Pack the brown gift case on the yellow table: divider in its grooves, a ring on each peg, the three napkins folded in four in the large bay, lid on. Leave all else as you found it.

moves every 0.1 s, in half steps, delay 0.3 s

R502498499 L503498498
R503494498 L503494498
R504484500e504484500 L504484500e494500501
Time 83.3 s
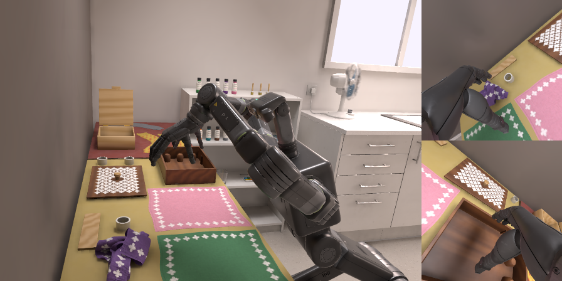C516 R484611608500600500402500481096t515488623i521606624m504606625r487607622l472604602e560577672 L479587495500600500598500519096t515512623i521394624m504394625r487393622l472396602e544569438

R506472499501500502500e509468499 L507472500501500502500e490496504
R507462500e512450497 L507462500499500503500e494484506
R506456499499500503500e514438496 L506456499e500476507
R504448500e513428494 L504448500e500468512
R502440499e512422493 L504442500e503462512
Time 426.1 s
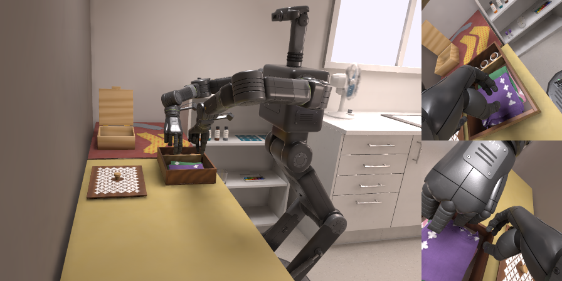C516 R468611594500600500514500401027t515526624i523568625m506568625r490540566l479539560e493557688 L498610594500600500537500407019t515470624i524437625m507436625r490460566l479461560e535528507

R389504518501574502500 L505470366500426500500
R389504521500574500500 L502470365500426500500e606508433
R389506521498574501500 L503470367500426500500e606502443
R389506521499574503500 L503470367499426498500
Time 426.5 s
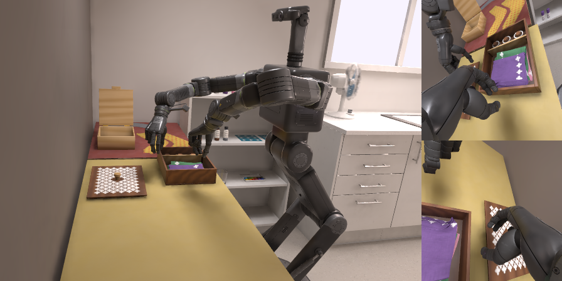C516 R448612598500600500468500405044t515517624i523577625m506576625r490540566l479539560e492554688 L499605569499600500575501434019t515470624i524437625m507436625r490460566l479461560e554527490

R392506519501572502500 L503470367499426498500
R407504517501562502500 L503470367499426498500
R428502513501548502500 L503472371499428498500
R460500508501528502500 L502474389497438499500e553500487
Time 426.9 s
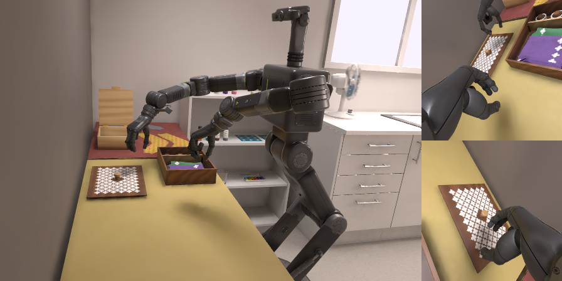C516 R426614602501600500426500432044t515517624i523577625m506576625r490540566l479539560e491553680 L500599543499600501598501478019t515470624i524437625m507436625r490460566l479461560e575528480

R484498505501512502500 L502480412497450499500e534498494
L501486452498472501500e515498498
L501494483e505500501
Re498500501
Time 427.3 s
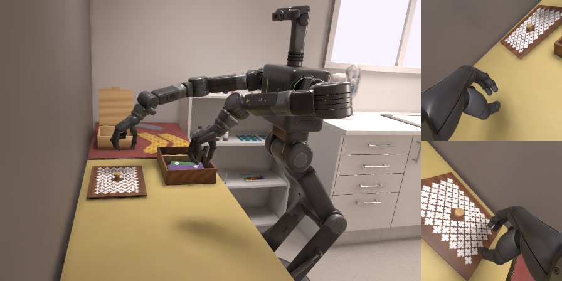C516 R416614603500600500413500450044t515517624i523577625m506576625r490540566l479539560e490552673 L500594520499600500598501520019t515470624i524437625m507436625r490460566l479461560e586529477

L502500503499500498500
hold
hold
hold
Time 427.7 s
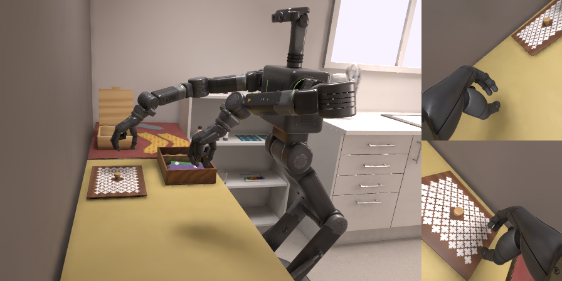C516 R416614603500600500413500451044t515517624i523577625m506576625r490540566l479539560e489553674 L500594517499600500597501525019t515470624i524437625m507436625r490460566l479461560e587528477

hold
L500496504
R502498503
hold
hold
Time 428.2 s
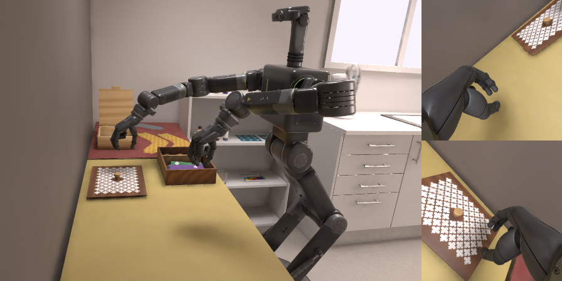C516 R416614603500600500413500450044t515517624i523577625m506576625r490540566l479539560e489553673 L500594518500600500597500525019t515470624i524437625m507436625r490460566l479461560e587528478

hold
B500501500
B503508500
B507522500
L501500497 B512537500
B514546500
